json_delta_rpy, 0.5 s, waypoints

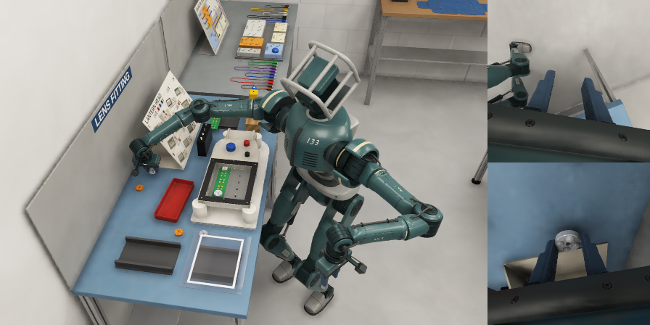R 515 -523 31, -27 -24 -93, 66 -75 0, 32. L 400 421 173, 1 -1 -100, 100 -1 1, 38. Base. Camera 1060 840 1364, -45 -58 -68, -77 63 -2

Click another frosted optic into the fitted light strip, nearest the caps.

{"right": {"position": {"x": -9.6, "y": 13.6, "z": 104.4}, "rotation": {"roll": 0.0, "pitch": 0.0, "yaw": -0.1}, "grip": 0.00}, "left": {"position": {"x": -0.3, "y": 0.6, "z": -0.2}}}
